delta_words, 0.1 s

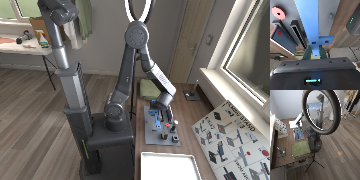R 187 650 679, 0 82 57, -100 0 0, 25. Base. Camera 743, 4 59 81, 100 -6 0

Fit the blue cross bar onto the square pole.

R right 23 up 29 away 35 tipaway 0 close 25 B500500500
